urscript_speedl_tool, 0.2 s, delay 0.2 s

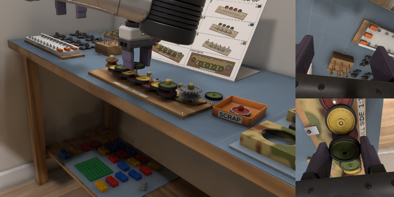R -22 243 892, 0 100 0, -76 0 -65, 49. L -261 143 1143, 0 100 0, -79 0 61, 94. Base. Camera 323, 2 37 93, 100 -4 0

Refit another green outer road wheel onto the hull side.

speedl(in_tool([0.001, 0.000, 0.062, 0.00, 0.00, 0.00]), a=5) # right
rq_move(144) # right
speedl(in_tool([0.000, 0.000, 0.000, 0.00, 0.00, 0.00]), a=5) # left
rq_move(0) # left
set_base([0.000, 0.000, 0.00])
